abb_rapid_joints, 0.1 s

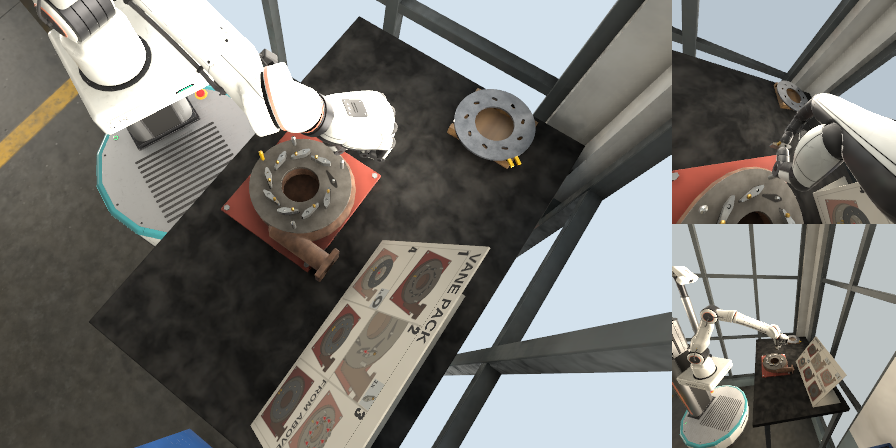R joints -19 22 93 29 59 -98, 604 331 96, 2 6 -100, 24 97 6, 0, tips 25 51 154, 26 79 157, 10 64 89, -15 61 79, -31 60 72. Torso joints 437. Base. Camera 940 62 881, -27 17 -95, 54 84 0
MoveAbsJ [-18.8,21.5,92.8,29.4,59.0,-98.4], vmax, fine, tool0;
g_MoveTo 0.0;
Set_thumb [24.6,50.8,154.2];
Set_index [26.0,79.3,157.1];
Set_middle [9.5,64.3,89.3];
Set_ring [-14.7,61.0,79.5];
Set_little [-31.4,59.8,72.2];
Set_torso [437.1];
Set_base [0.0,0.0,0.0];

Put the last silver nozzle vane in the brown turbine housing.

MoveAbsJ [-15.2,18.7,97.0,30.9,54.2,-94.6], vmax, fine, tool0;
g_MoveTo 0.4;
Set_thumb [25.3,56.6,151.9];
Set_index [27.1,73.5,154.5];
Set_middle [9.5,64.4,89.3];
Set_ring [-15.1,61.3,79.2];
Set_little [-30.8,59.9,71.9];
